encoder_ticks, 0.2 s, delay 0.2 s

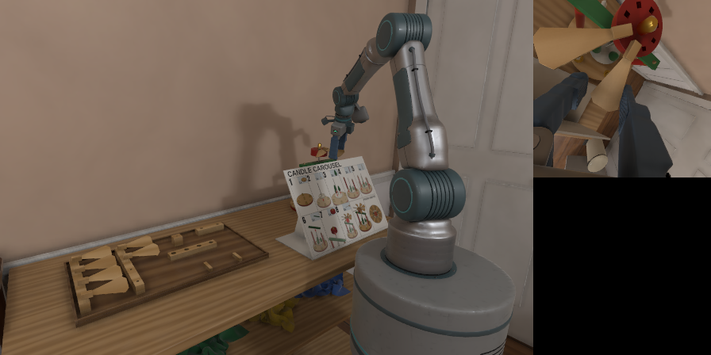R joints 22 18 101 -11 37 143, 588 -254 281, 33 -26 -91, 32 -87 37, 52. Torso joints 154. Base. Camera -388 686 507, 83 -49 -25, -51 -86 0
2295,2250,3198,1919,2473,3675,52,154,0,0,2048

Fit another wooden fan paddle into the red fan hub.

2291,2225,3151,1936,2545,3651,52,154,0,0,2048
